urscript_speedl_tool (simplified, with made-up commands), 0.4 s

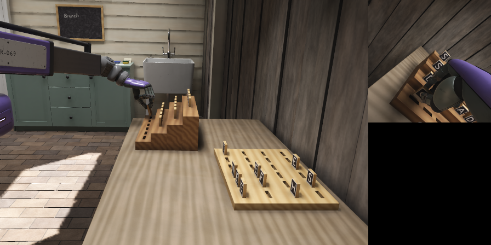R -143 297 1230, 33 94 -9, 94 -32 9, 4, tips 16 38 122, 21 58 122, 4 56 124, -9 31 78, -18 32 70. Base. Camera 382, 1 29 96, 100 -3 0

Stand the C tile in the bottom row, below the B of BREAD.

speedl(in_tool([0.004, -0.005, 0.024, 0.01, -0.01, -0.28]), a=5)
rq_move(255)
set_thumb([0.000, 0.000, 0.000])
set_index([0.000, 0.000, 0.000])
set_middle([0.000, 0.000, 0.000])
set_ring([0.000, 0.000, 0.000])
set_little([0.000, 0.000, 0.000])
set_base([0.000, 0.000, 0.000])
